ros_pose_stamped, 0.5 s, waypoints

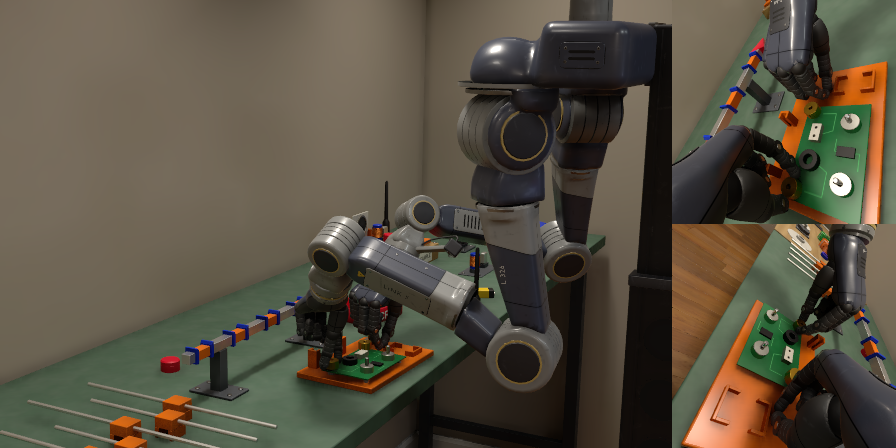R 363 -16 24, 1 1 -100, 23 97 1, 0, tips 15 39 121, 17 52 123, 6 43 73, -10 40 64, -21 40 58. L 377 134 40, 0 0 -100, -65 76 0, 0, tips 1 -37 124, 28 -59 125, 7 -45 70, -10 -41 63, -22 -40 56. Base. Camera -312 1389 533, 47 -86 -19, -88 -48 1
right_pose: {position: {x: 0.3628, y: -0.0159, z: 0.0242}, orientation: {x: 0.115, y: 0.993, z: 0.005, w: 0.003}}
right_gripper: {position: 0.0000}
right_thumb: {thumb_x: 0.0150, thumb_y: 0.0389, thumb_z: 0.1215}
right_index: {index_x: 0.0169, index_y: 0.0524, index_z: 0.1226}
right_middle: {middle_x: 0.0064, middle_y: 0.0433, middle_z: 0.0727}
right_ring: {ring_x: -0.0097, ring_y: 0.0400, ring_z: 0.0645}
right_little: {little_x: -0.0213, little_y: 0.0397, little_z: 0.0583}
left_pose: {position: {x: 0.3774, y: 0.1335, z: 0.0395}, orientation: {x: 0.344, y: -0.939, z: -0.002, w: 0.002}}
left_gripper: {position: 0.0001}
left_thumb: {thumb_x: 0.0009, thumb_y: -0.0368, thumb_z: 0.1243}
left_index: {index_x: 0.0285, index_y: -0.0592, index_z: 0.1253}
left_middle: {middle_x: 0.0070, middle_y: -0.0445, middle_z: 0.0699}
left_ring: {ring_x: -0.0097, ring_y: -0.0410, ring_z: 0.0627}
left_little: {little_x: -0.0218, little_y: -0.0398, little_z: 0.0559}
base: {forward: 0.0000, left: 0.0000, turn_left: 0.000}

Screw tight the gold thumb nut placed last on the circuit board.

right_pose: {position: {x: 0.3629, y: -0.0169, z: 0.0104}, orientation: {x: 0.114, y: 0.993, z: -0.001, w: 0.001}}
right_gripper: {position: 0.0045}
right_thumb: {thumb_x: 0.0152, thumb_y: 0.0331, thumb_z: 0.1240}
right_index: {index_x: 0.0151, index_y: 0.0609, index_z: 0.1254}
right_middle: {middle_x: 0.0063, middle_y: 0.0433, middle_z: 0.0728}
right_ring: {ring_x: -0.0098, ring_y: 0.0404, ring_z: 0.0640}
right_little: {little_x: -0.0209, little_y: 0.0397, little_z: 0.0579}
left_pose: {position: {x: 0.3784, y: 0.1337, z: 0.0386}, orientation: {x: 0.344, y: -0.939, z: -0.002, w: 0.002}}
left_gripper: {position: 0.0137}
left_thumb: {thumb_x: 0.0155, thumb_y: -0.0289, thumb_z: 0.1239}
left_index: {index_x: 0.0148, index_y: -0.0672, index_z: 0.1248}
left_middle: {middle_x: 0.0070, middle_y: -0.0445, middle_z: 0.0696}
left_ring: {ring_x: -0.0098, ring_y: -0.0411, ring_z: 0.0628}
left_little: {little_x: -0.0208, little_y: -0.0398, little_z: 0.0569}
base: {forward: 0.0000, left: -0.0002, turn_left: 0.000}
